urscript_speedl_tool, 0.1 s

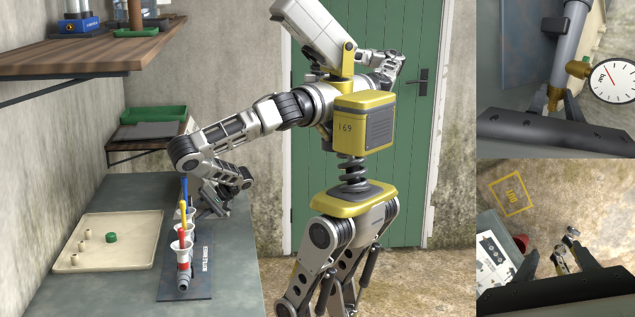R 297 441 1946, 0 100 0, 100 0 -9, 66. L -175 701 1525, -81 58 -5, -58 -81 -1, 32. Base. Camera 1529, -1 32 95, 100 3 0

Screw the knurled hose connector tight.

speedl(in_tool([0.000, 0.000, 0.000, 0.00, 0.00, 0.00]), a=5) # right
rq_move(102) # right
speedl(in_tool([0.003, 0.004, -0.003, 1.52, 0.01, 0.06]), a=5) # left
rq_move(255) # left
set_base([0.000, 0.000, 0.00])
